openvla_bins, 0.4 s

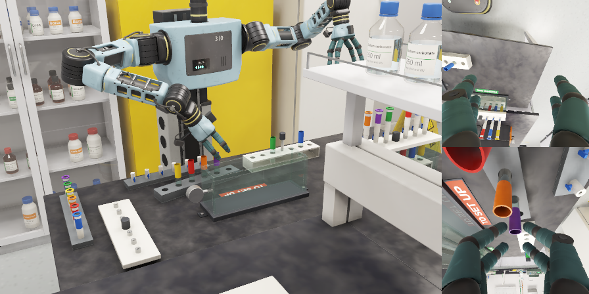R -3 10 1338, 55 66 51, -35 -37 86, 23, tips 19 -19 131, 19 19 131, -19 19 131, -19 -19 131. L 469 -325 1628, 17 97 16, 84 -22 49, 112, tips 19 66 131, 19 -66 131, -19 -66 131, -19 66 131. Base. Camera 615, -3 -93 -38

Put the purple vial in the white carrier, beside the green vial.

128 128 128 128 128 128 0 128 131 128 128 125 128 128 125 128 128 131 128 128 128 128 128 128 128 255 128 128 128 128 128 128 128 128 128 128 128 128 128 128 128
